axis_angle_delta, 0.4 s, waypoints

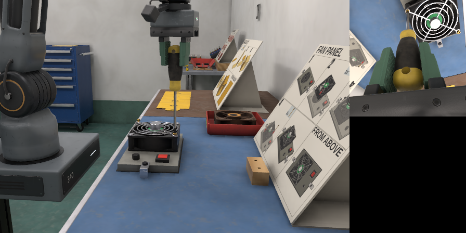R 442 -48 232, 0 1 -100, -98 21 0, 31. Base. Camera 503 -768 288, -8 97 -25, 100 9 1

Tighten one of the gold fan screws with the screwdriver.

position: 0.0 0.0 0.2; rotation: 0.01 0.01 -1.00 12.2; gripper: 2.2
base: 0.0 0.0 0.0
